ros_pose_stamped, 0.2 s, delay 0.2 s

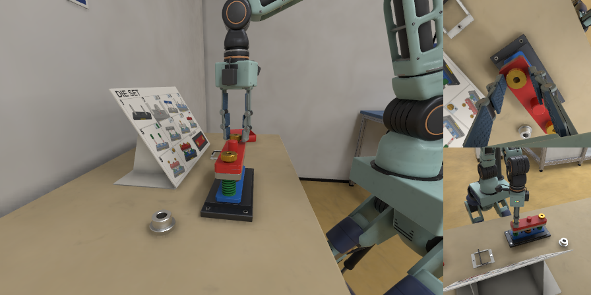R 487 -70 142, 0 0 -100, -84 54 0, 44. Base. Camera 565 467 272, -7 -95 -30, -100 7 -1
pose: {position: {x: 0.4874, y: -0.0700, z: 0.1424}, orientation: {x: 0.480, y: -0.877, z: 0.001, w: 0.002}}
gripper: {position: 0.0438}
base: {forward: 0.0000, left: 0.0000, turn_left: 0.000}

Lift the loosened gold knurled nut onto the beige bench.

pose: {position: {x: 0.4871, y: -0.0706, z: 0.1417}, orientation: {x: 0.386, y: -0.923, z: 0.002, w: 0.001}}
gripper: {position: 0.0000}
